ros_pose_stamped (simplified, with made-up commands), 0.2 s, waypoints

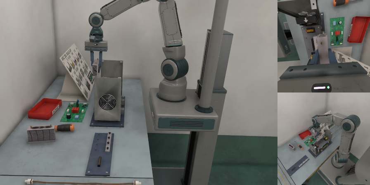R 468 -29 270, 0 1 -100, 100 0 0, 29. Base. Camera 320 1250 639, -6 -92 -38, -100 4 6
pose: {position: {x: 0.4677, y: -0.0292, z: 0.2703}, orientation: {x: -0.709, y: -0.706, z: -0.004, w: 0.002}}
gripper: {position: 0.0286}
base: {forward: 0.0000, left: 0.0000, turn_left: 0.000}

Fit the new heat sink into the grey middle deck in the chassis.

pose: {position: {x: 0.4343, y: -0.0341, z: 0.2696}, orientation: {x: -0.708, y: -0.706, z: -0.002, w: 0.001}}
gripper: {position: 0.0013}
base: {forward: 0.0001, left: 0.0000, turn_left: 0.000}
